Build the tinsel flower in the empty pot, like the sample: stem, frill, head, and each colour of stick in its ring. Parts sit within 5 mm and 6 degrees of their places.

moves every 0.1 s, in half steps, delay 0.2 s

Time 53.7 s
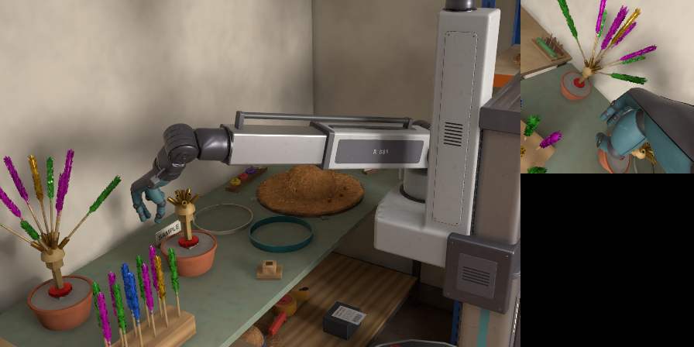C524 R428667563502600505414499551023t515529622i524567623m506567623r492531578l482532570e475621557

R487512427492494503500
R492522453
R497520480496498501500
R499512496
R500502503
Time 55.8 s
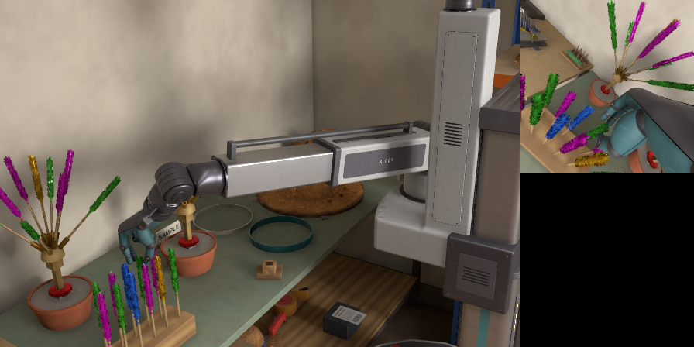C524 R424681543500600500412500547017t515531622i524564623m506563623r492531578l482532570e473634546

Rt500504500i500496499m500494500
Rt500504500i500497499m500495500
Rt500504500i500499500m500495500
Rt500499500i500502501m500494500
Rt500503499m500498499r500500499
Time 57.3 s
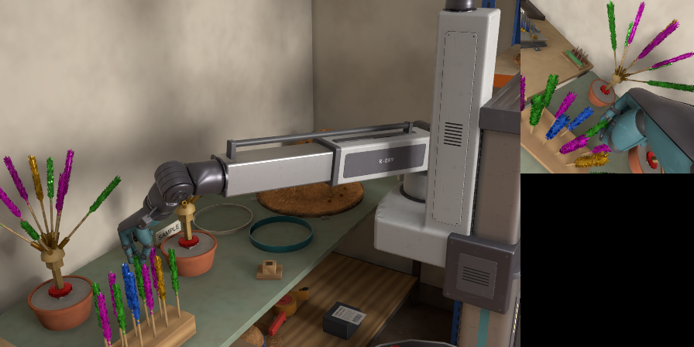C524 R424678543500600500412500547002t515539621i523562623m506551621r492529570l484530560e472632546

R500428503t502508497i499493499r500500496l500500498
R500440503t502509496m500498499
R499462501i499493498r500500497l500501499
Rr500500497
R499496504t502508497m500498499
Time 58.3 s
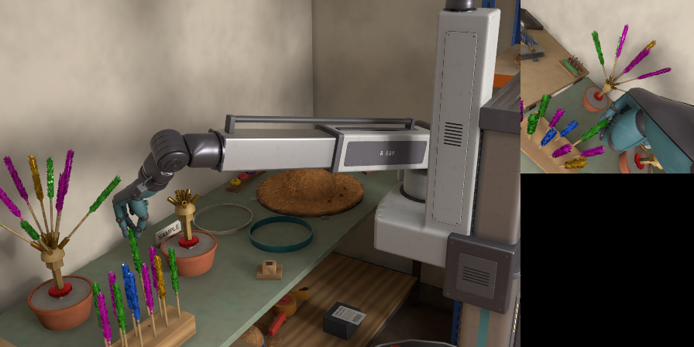C524 R424663544500600499412500547002t515539621i524562623m506550621r492528564l483531557e472617547

R499460599486498500500t501503499i499496499r499501502l501500504
R499468616483498500500m500501500r499500503l500500505
R501472620482498499500t501502499i499496499r500500503
R502478619482500499500l500500504
R502480619483500500500r500501502l501500504
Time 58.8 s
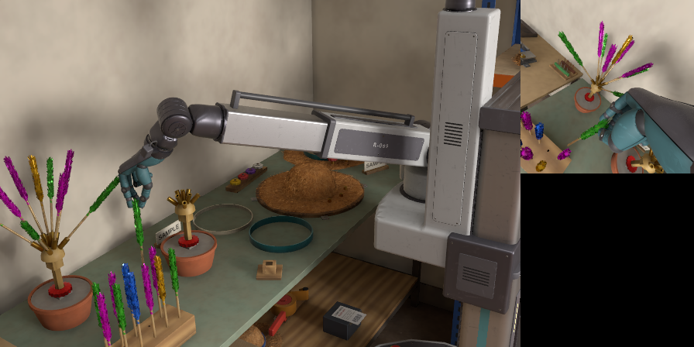C524 R424653568500599486411506545003t515539622i524562623m506550622r492529569l483531561e473609574

R501482620484500502500i500497500m500501501
R499484622484502502500
R501486620484502502500l500501502
R501484620484502502500t501502500r499500500
R498484620486502500500
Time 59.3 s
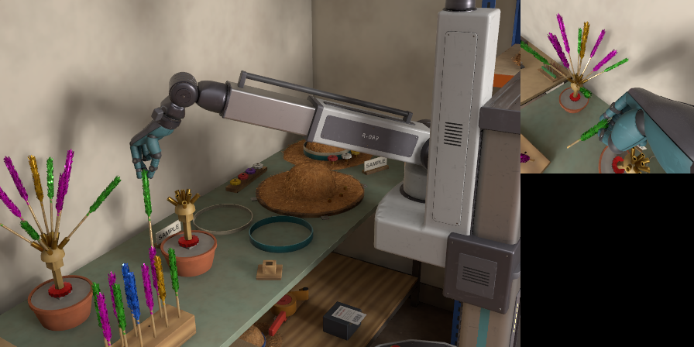C524 R425649598498596471411512544003t515538621i524562623m506551622r492530572l483531564e475606606

R497484619484502499500
R497484619484500499500
R497482619484500499500
R495482620486500497500
R494482619486500497500
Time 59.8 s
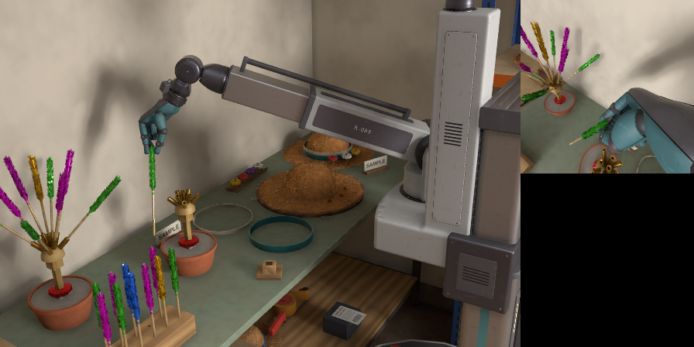C524 R424644628499591458411518542004t515538622i524562623m506551622r491530572l482531565e475603638

R494482619486500497500
R492480618483498497500
R491482619483498497500
R491482619483498495500
R494484619483496495500
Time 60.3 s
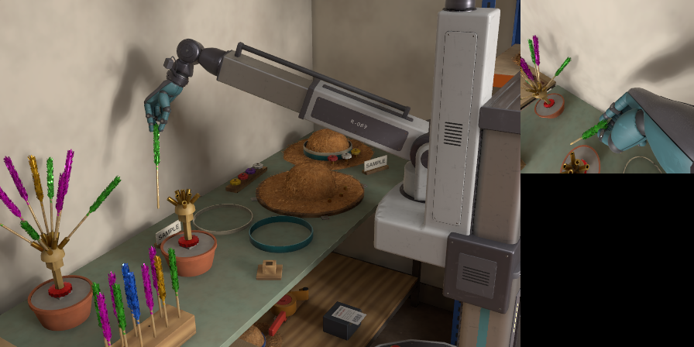C524 R422639661502583444411527537004t515538622i524562623m506551622r491530572l482531565e471600670

R495486617480496495500
R498490609480496495500
R502492593483496495500
R507498562486498497500
R511504532489498497500
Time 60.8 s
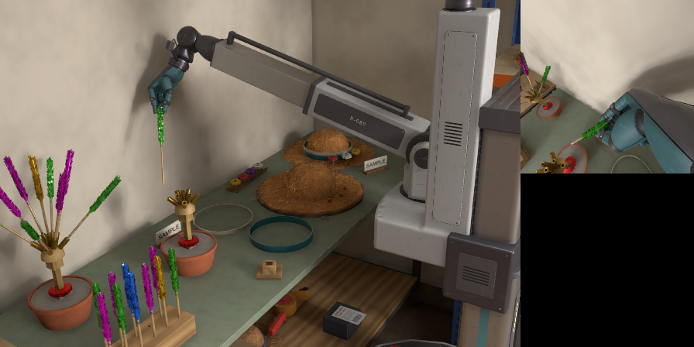C524 R422636686507573432411536530004t515538622i524562623m506551622r491530572l482531565e465599702

R509506511
hold
hold
hold
hold
hold
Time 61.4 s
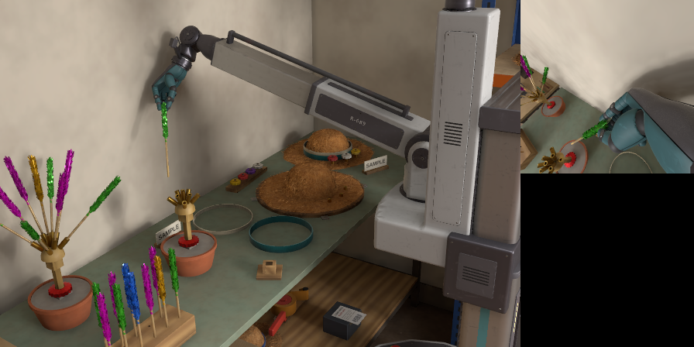C524 R423636690509570429412538527004t515538622i524562623m506551622r491530572l482531565e466600708

hold
R500498500
hold
R501500501
hold
R504502499
R521510487499498499500
R536518474497498497500
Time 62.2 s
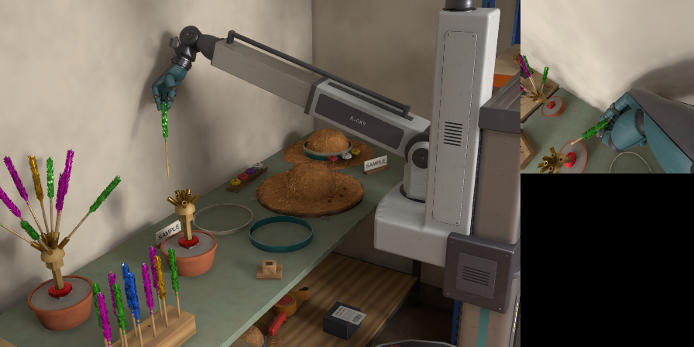C524 R423636689509570429412538527004t515538622i524562623m506551622r491530572l482531565e466600707

R545522468496498499500
R539524468496498499500
R526522475
R511520480
R505520480
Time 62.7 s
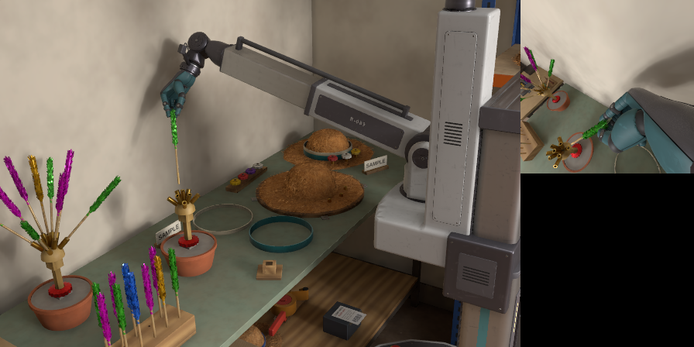C524 R432641682511568427412540525004t515538622i524562623m506551622r491530572l482531565e474606701

R504524479
R505528474
R505528474
R504518484
hold
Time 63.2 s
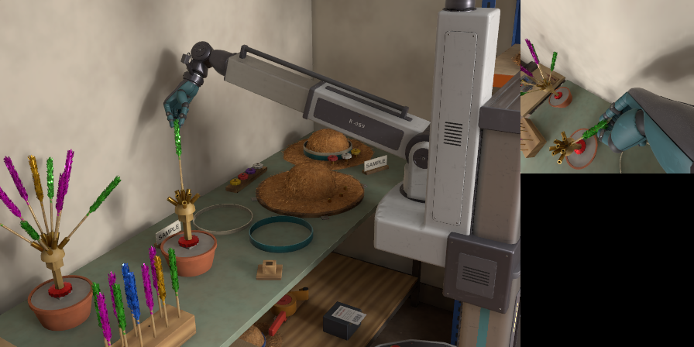C524 R434648676511568427412540524004t515538622i524562623m506551622r491530572l482531565e476612695

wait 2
Rt501502500i500499500r501500500
Rt500501500i500499500r500500499l499500500
Rt500499500i500501500m500501500r499500500l500500499
Ri500501500r499500500l501500500
Rt500498500i500502500m500502500l501500500
Rm500502500
Rt500495500i500504500m500505500
Ri500503500m500507500r500500502l500500502
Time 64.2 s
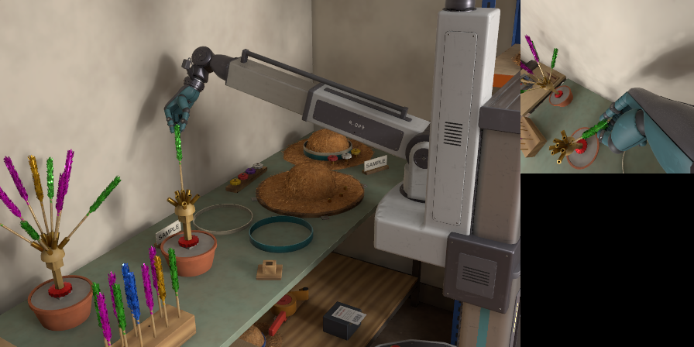C524 R434649674511568427412540524008t515536623i524564623m506553622r491530573l482531564e476613694

Rt500497500i499501500m500508501r500501503
Ri499498500l500501502
R499490510t500498500i499500500m500505501r500501502l500501502
R498474526t500496500i500503500m500506500r500500502l500501502
R495464531i500502500l500500504
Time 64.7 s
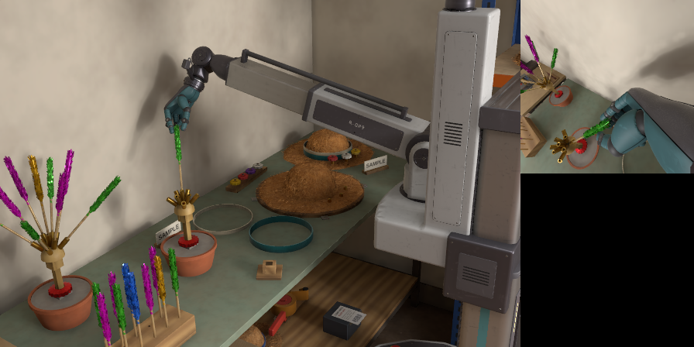C524 R434649675511568427412540524017t515532622i523565623m506562623r491531576l482532566e476612695

R493464524501496501500
R491470495506490506500l500500502
R489474456513482510500l500501501
R489482420517478514500
R490492396517474517500
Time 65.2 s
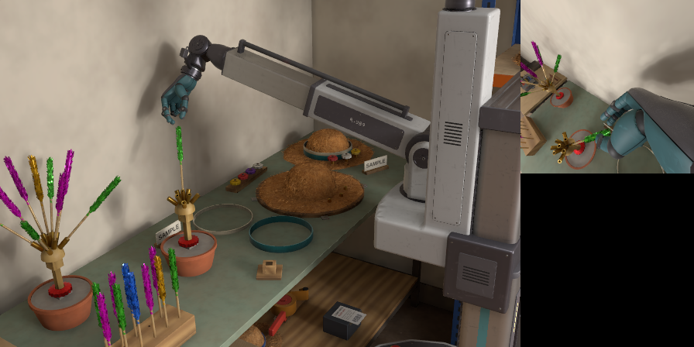C524 R432640673514573433408535519024t515528622i523567623m506567623r491531578l482532570e473604695

R491504386517472517500
R492510384517472517500
R494514386516472515500
R498518387516474515500
R499524388514476514500
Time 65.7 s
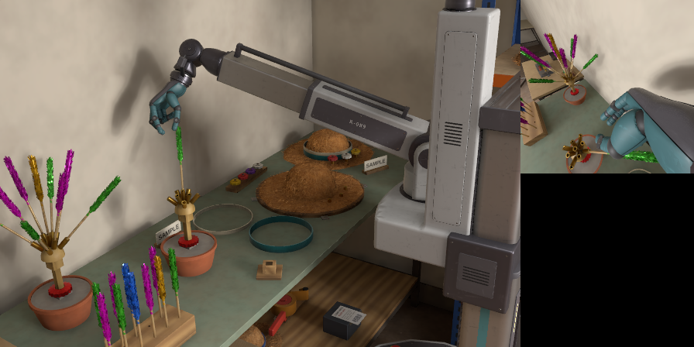C524 R429642646517584448402521501024t515528622i523567623m506567623r491531578l482533570e471604668

R502528388513478512500
R504530390513478512500
R506532390512478511500
R506534390512478511500
R505534391512478511500
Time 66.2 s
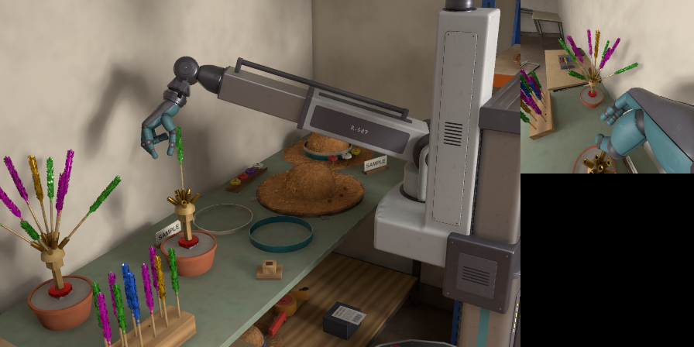C524 R430650617517592463402511482024t515528622i523567623m506567623r491531578l482533570e472609640

R505532391513478510500
R506530390513478510500
R505530388513476512500
R505528388513476512500
R502526388514476514500
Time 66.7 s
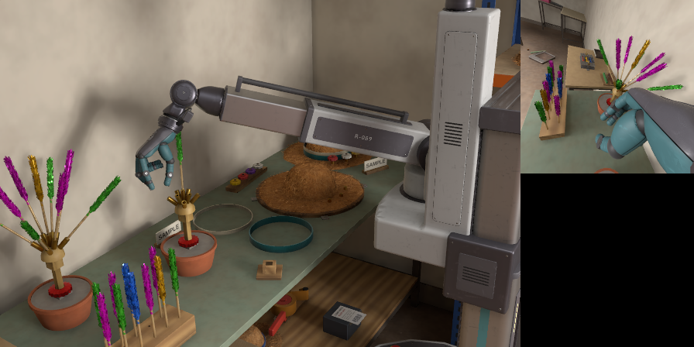C524 R431659588514597478407505463024t515528622i523567623m506567623r491531578l482533570e473616614

R502524388514476514500
R502526391514474514500
R502530397514474514500
R500530419514476514500
R499530449510482510500
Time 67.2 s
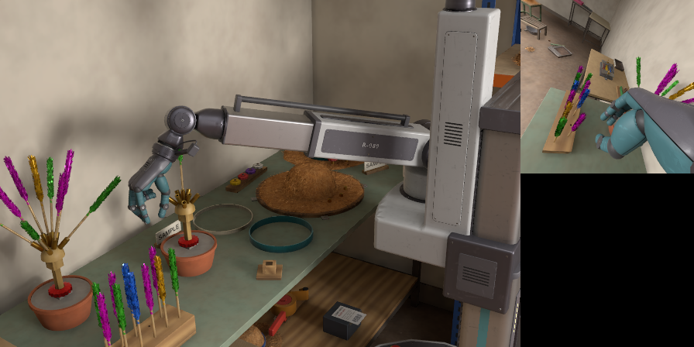C524 R431667556504600496419501442024t515528622i523567623m506567623r491531578l482533570e473621586

R498522476506490506500
R500510494
hold
hold
hold
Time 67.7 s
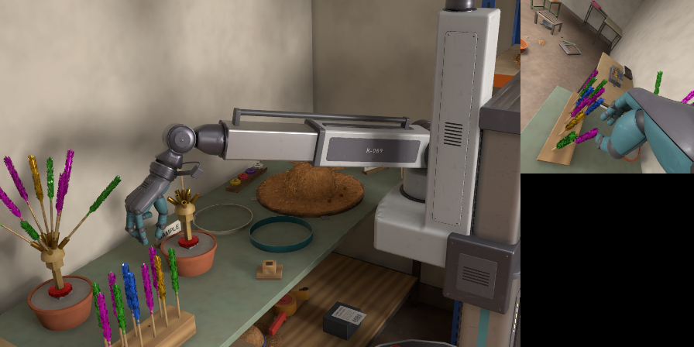C524 R431671552500600501423501436024t515528622i523567623m506567623r491531578l482533570e473625579

hold
hold
R499498504
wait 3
R500514500
R500530497
R499538499
R499538501
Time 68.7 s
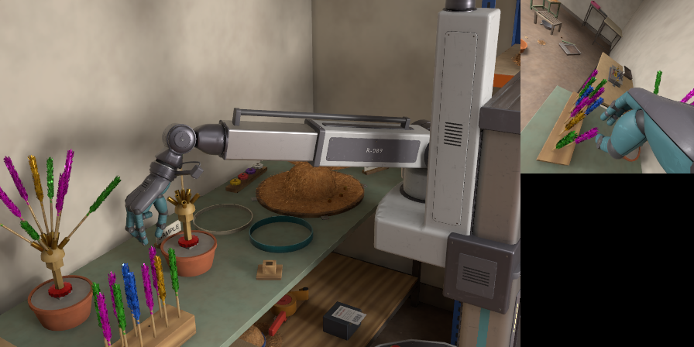C524 R431673551500600501423501436024t515528622i523567623m506567623r491531578l482533570e473627579

R500534503
R500528503
R500516503
hold
hold
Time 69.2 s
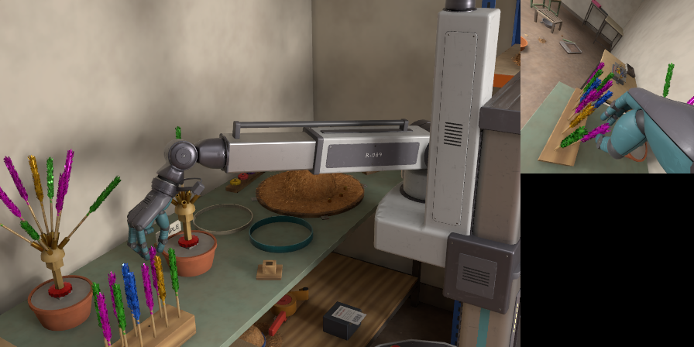C524 R431681551500600501423501436024t515528622i523567623m506567623r491531578l482533570e473634579

Rt500503500i500497500m500498500
Rt500506500i500494500m500495500
Rt500506500i500493499m500495500
Rt500506500i500494499m500495500
Rt500505499i500496499m500495500
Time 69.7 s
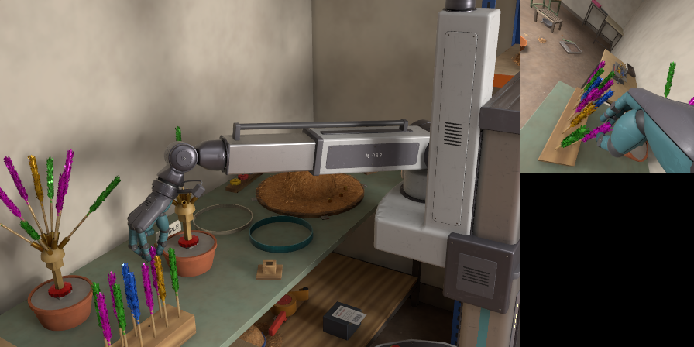C524 R431682551500600501423501436015t515533622i524562623m506563623r491531578l482533570e473634579

Rt500505500m500495500
Rt500500499i500498500m500497500
Ri500501500m500500499
Rt500500499
Ri500498500
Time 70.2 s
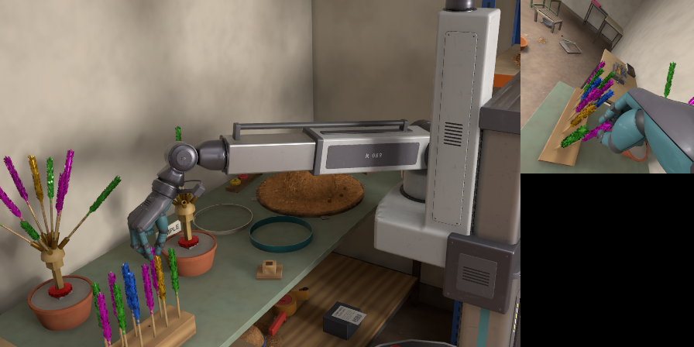C524 R431682551500600501423501436009t515535622i524558622m506559623r491531578l482533570e473634579

Ri500496499
Ri500496499
hold
Rt501505499i500499500m500498500r500500499l501500500
Rt501506498m500498499r501499496l501499497
hold
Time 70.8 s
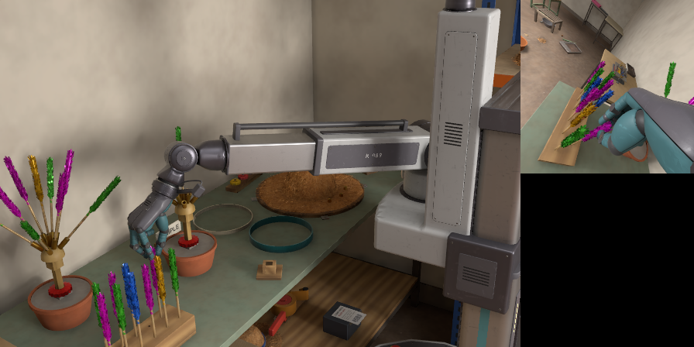C524 R431682551500600501423501436008t515535622i524556621m506560623r491531578l482533570e473634579

Rt500506498i499498499m500497499r500499496l501499496
Ri499497499r500499496l501499496
Rr500499496
R499496501r500499496l501500496
R499480501r500499496l501500497
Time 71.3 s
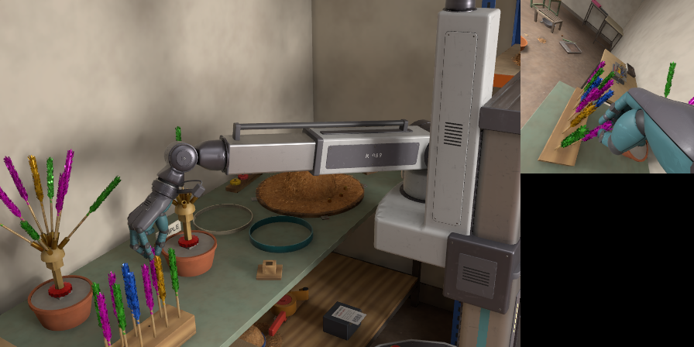C524 R431682551500600501423501436006t515537621i524556621m506560623r492530573l483531564e473634579

R499460501
R499438501r500500496l501500498
R500428503
R500436503
R500454503
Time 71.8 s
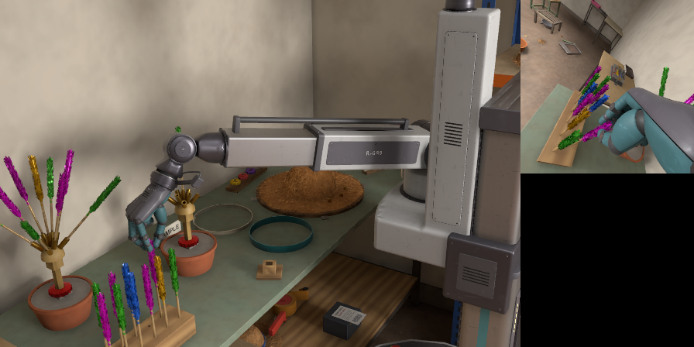C524 R430672551500600501423500437006t515537621i524556621m506560623r492529568l483531560e473624579

R500476503t501506498m500496498r500500497
hold
R497498503
hold
hold
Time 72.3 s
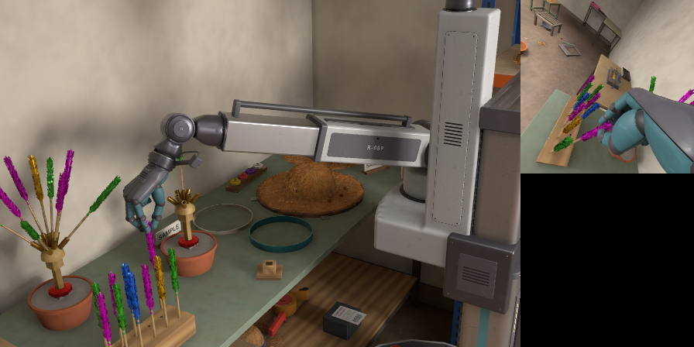C524 R431664551500600501423501436006t515537622i524556621m506559622r492529566l483531559e473619578

hold
R502482510t500505499m500497499
R503466517500502500500t500504499i500499500m500498499r499501499l500500502
R509464539500506497500t500503499r499501501l500500503
R514472563501510496500r499501502l500500504
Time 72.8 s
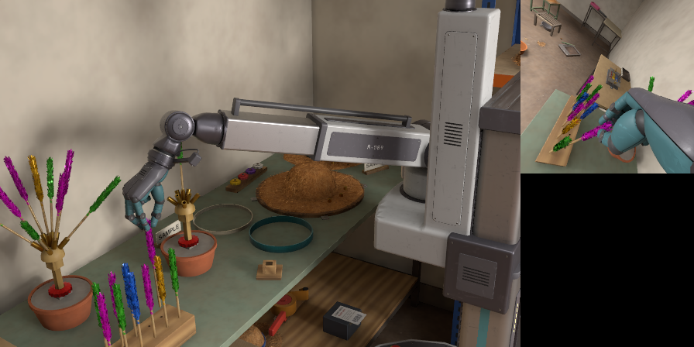C524 R431661552500600501422500437006t515537622i524556622m506559622r492529566l483531559e473616580

R517474583501512496500
R519474593501514496500t500503499r500500501l501500503
R520472597503514494500
R520466594504514496500t500502499m500498499r500500501l501500503
R520472589504514496500
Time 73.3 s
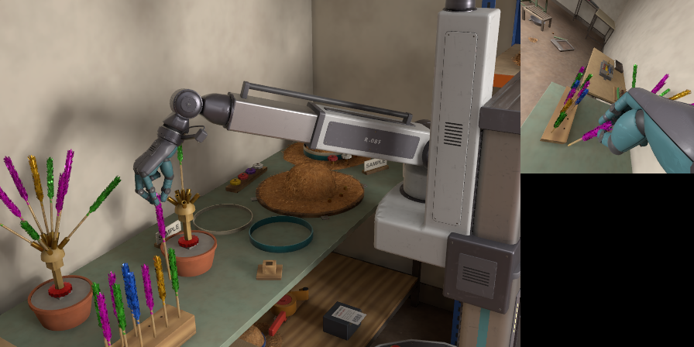C524 R436654572504600501416504446007t515536622i524556622m506560622r492530570l483531562e478610595

R517478580503512494500
R513486565501508496500i499500500m500499500l500501502
R508490547503506497500r499500500
R503494525
hold
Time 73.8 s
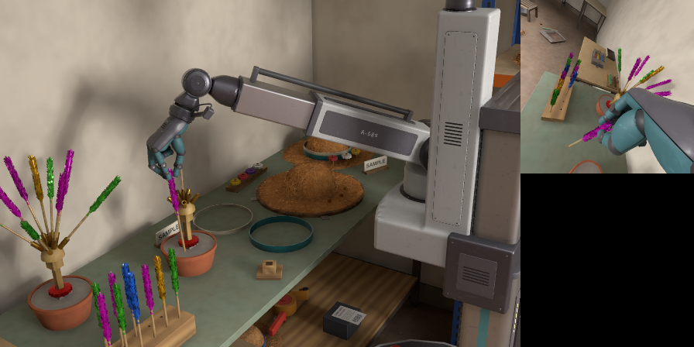C524 R440649590507600503412508454008t515536622i523557622m507560623r492530572l483531564e482605608

Ri500499500r500500499
hold
hold
B500503500
B500509500
B500517500
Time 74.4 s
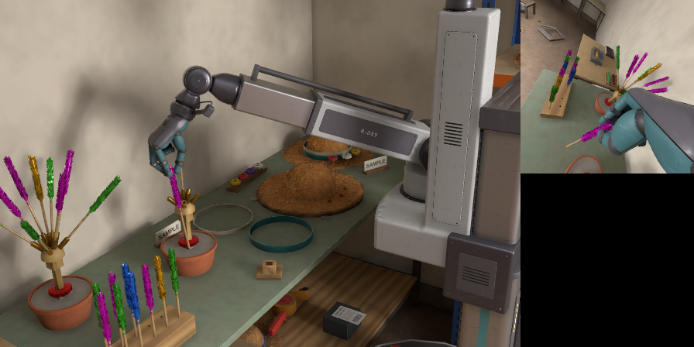C524 R440648591508600504411508454008t515536622i523557622m507560623r491530573l482531565e482605608

B500524500
B500530500
B500536500
B500542500
B500547500
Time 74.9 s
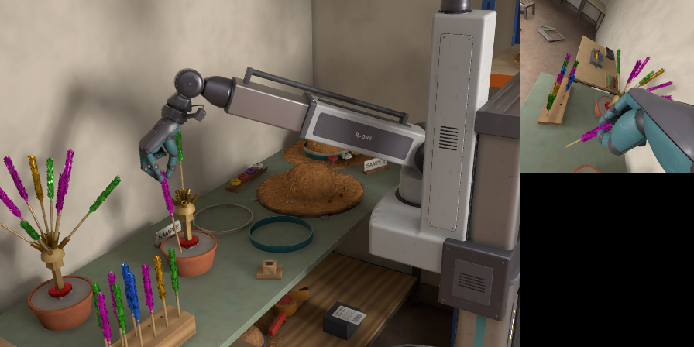C524 R432648580508600504411508454007t515536622i523557622m507560623r491530573l482531565e475605597

B500552500
B501556500
B501559500
B500562500
B500563500
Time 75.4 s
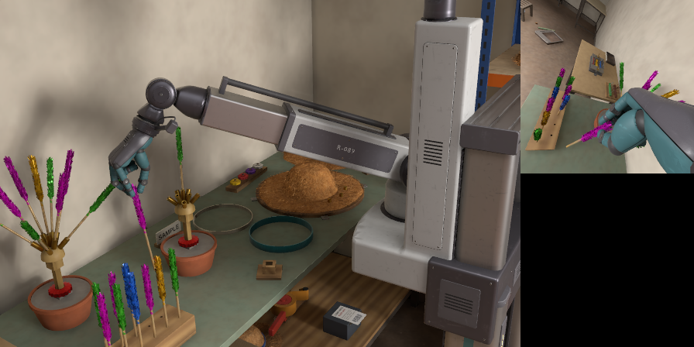C524 R418648560508600504411508454007t515536622i523557622m507560623r491530573l482531565e459605574

B500565500
B500565500
B500565499
B500563499
B500561500
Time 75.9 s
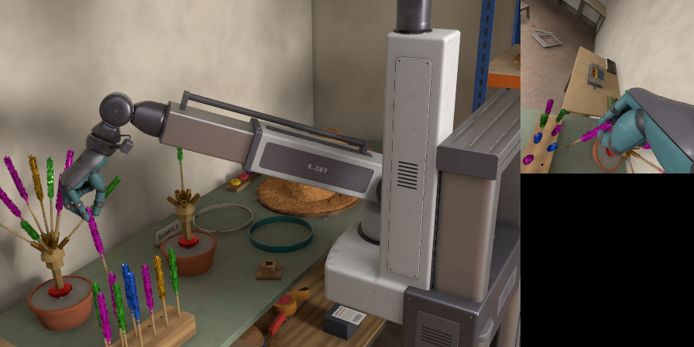C524 R399648533508600504411508454008t515536622i523557622m507560623r491530573l482531565e440605547

B500559500
B501555500
B501551500
B500546500
R502498504 B500541500
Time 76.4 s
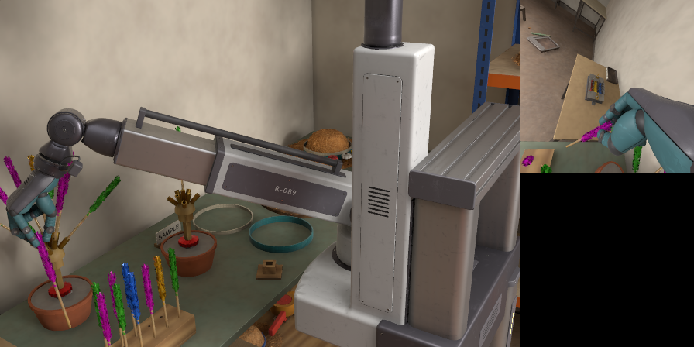C524 R380648506508600504411509455008t515536622i523557622m507560623r491530573l482531565e423604523

B500535500
B500529500
B500522500
B500515500
B500508500
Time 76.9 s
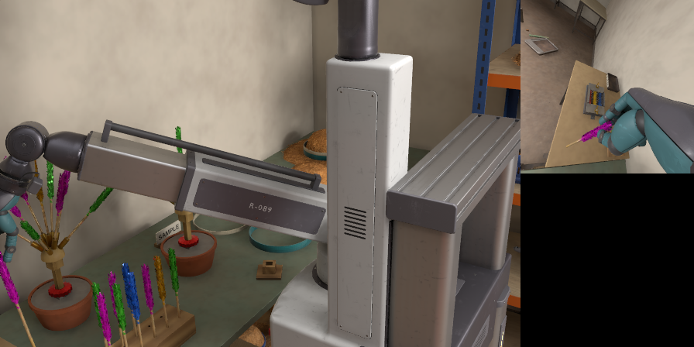C524 R371648492508600504411509455008t515536622i523557622m507560623r491530573l482531565e413604508

hold
hold
hold
hold
R505494527497504497500
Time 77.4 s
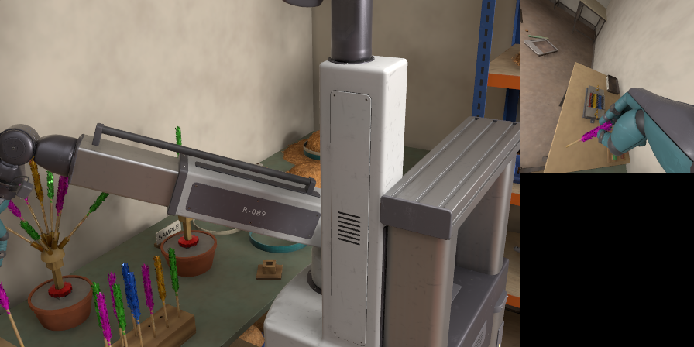C524 R370648490508600504411508455008t515536622i523557622m507560623r491530573l482531565e412604507

R514484555494508494500
R524472576486514489500
R530464584478518485500
R534458586474522481500
R537456583476522479500
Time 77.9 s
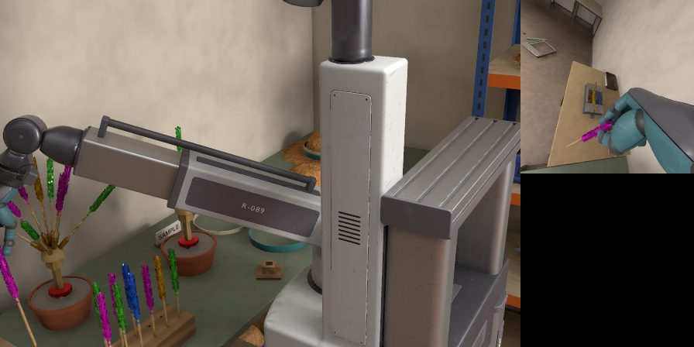C524 R374643503514599493408511462008t515536622i523557622m507560623r491530573l482531565e414601520

R540454583477522478500
R541452587478522476500
R544454592484520476500
R547458595490518479500
R547462598495516482500
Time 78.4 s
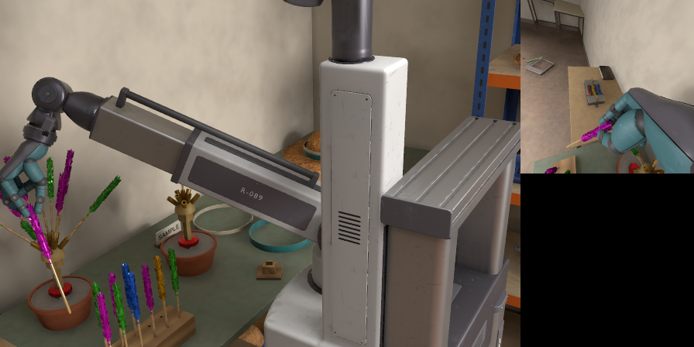C524 R384632521527592471405521476007t515536622i523557622m507560623r491530573l482531565e419592544

R545466601501514484500
R542470604508512486500
R540476605513510490500
R538480605518508493500
R535486608523506497500
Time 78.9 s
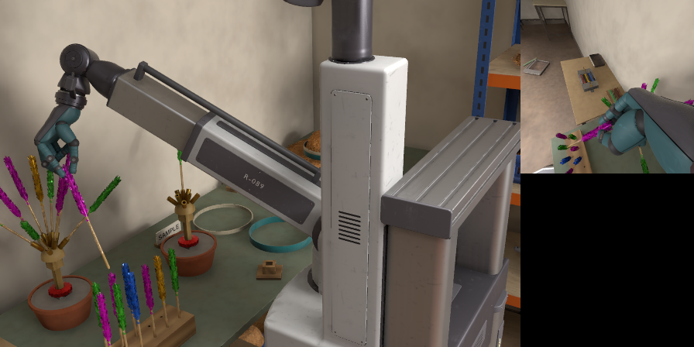C524 R397623546535587466406533489007t515536622i523557622m507560623r491530573l482531565e426583564

R531490610524504498500
R528492610525504499500
R524496611528504502500
R519500613528504502500
R516502613527504504500
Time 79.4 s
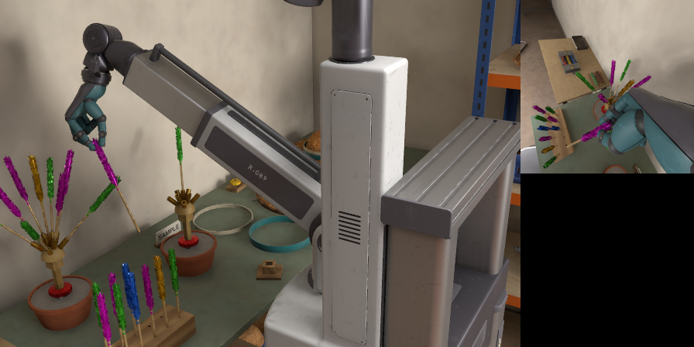C524 R405620574535592481407536501007t515536622i523557622m507560623r491530573l482531565e433577578

R511504613526504505500
R508506613524506507500
R505506616523506505500
R502506616518508504500
R497506616513510504500
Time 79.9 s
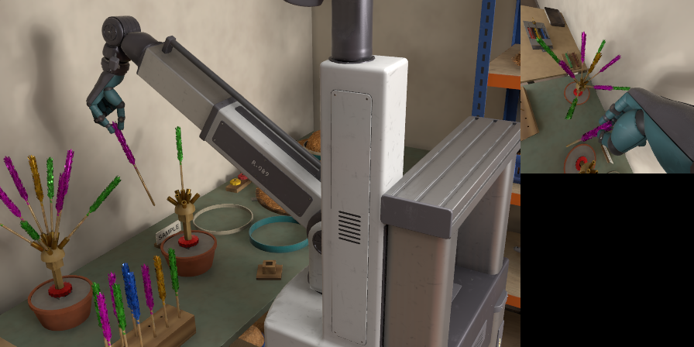C524 R409621607530595501405529514007t515536622i523557622m507560623r491530573l482531565e438577593

R493508618509514503500
R487508618503516500500
R484506615494520497500
R482506608486522495500
R485506588480522492500
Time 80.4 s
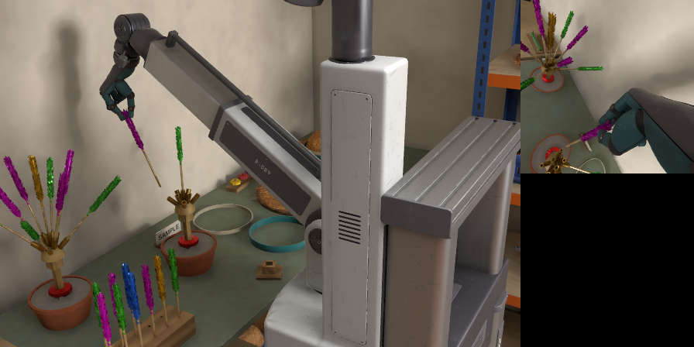C524 R408622633529596502407528526007t515536622i523557622m507560623r491530573l482531565e435578617

R491504564480522489500
R501506534486516492500
R507506513491510495500
R506504500
hold
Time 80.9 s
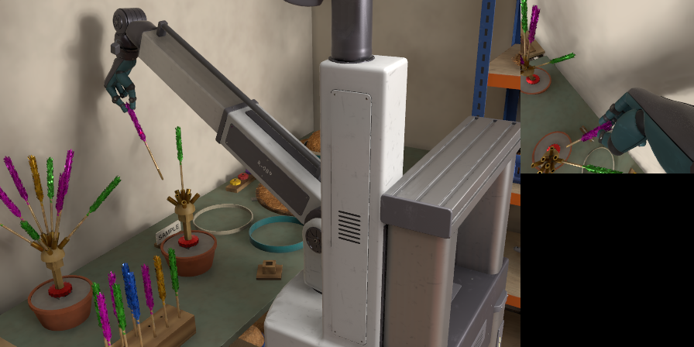C524 R407624649535592481416539537007t515536622i523557622m507560623r491530573l482531565e429577635

R500500500
hold
hold
hold
R500500500
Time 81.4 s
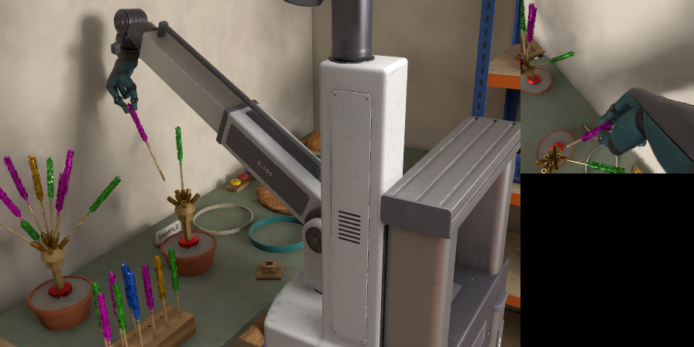C524 R407624649535592481416540537007t515536622i523557622m507560623r491530573l482531565e429578635

hold
R500502500
hold
R500500500
hold
R510502498499502501500
R528508494
R539512491499502501500
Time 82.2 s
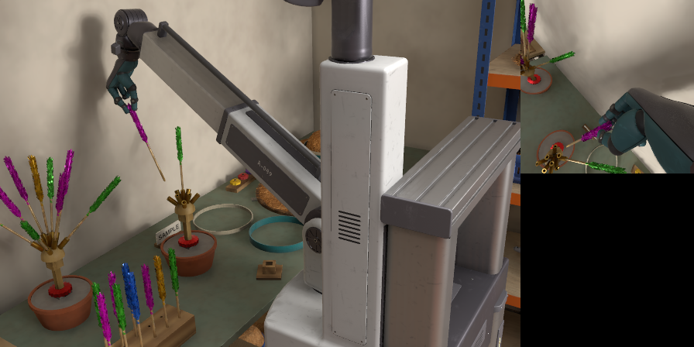C524 R408624648534592480416540537007t515536622i523557622m507560623r491530573l482531565e430578635

R537514491
R525516494497500500500
R514520494
R510524496
R510530493
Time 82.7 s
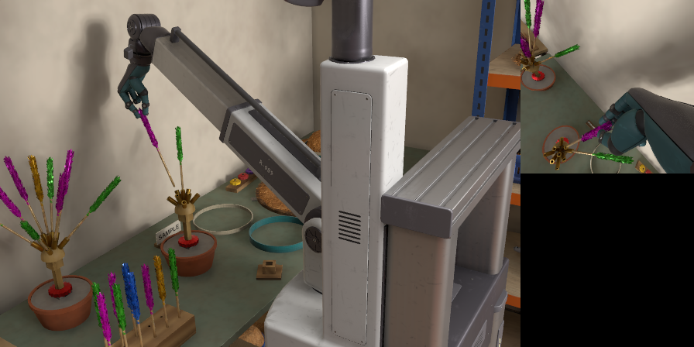C524 R415628646533592479416539537007t515536622i523557622m507560623r491530573l482531565e438582633

R511534491
R511536491
R510528496
R506514497
hold
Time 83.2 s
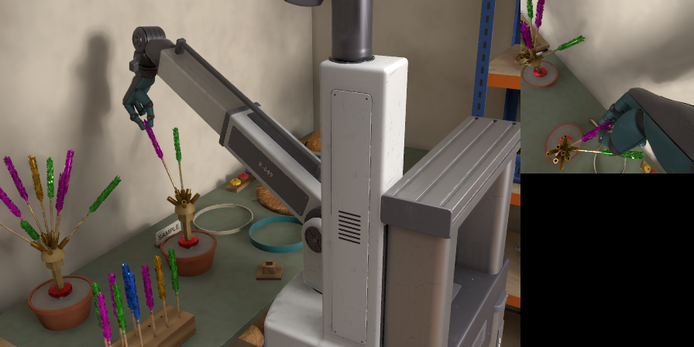C524 R418637644534592479416539537007t515536622i523557622m507560623r491530573l482531565e441589630

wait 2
Rt500502500
Rt500501500m500499500r500500499
Rt500500499i500501500m500501500r500500499l500500499
Rt500499500r499500500l499500500
Rm500501500r499500500l500500501
Rt500499500i500501500m500501500r500500501l500500501
Rt500498500i500502501m500502500r501500500
hold
